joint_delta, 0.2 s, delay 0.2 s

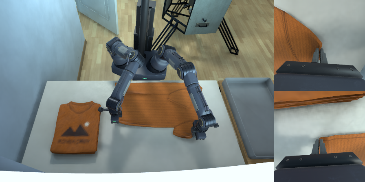R joints -44 79 -76 66 -124 -73 64, 601 -87 25, 4 1 -100, -98 -17 -4, 3. L joints 9 59 -29 38 7 76 -105, 632 434 49, 4 1 -100, 98 17 4, 4. Torso joints 417. Base. Camera 1057 84 1132, -54 -5 -84, -15 99 3

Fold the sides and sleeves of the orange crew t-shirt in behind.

R463476491560510539474498 L453402481619495456489502 B500500500
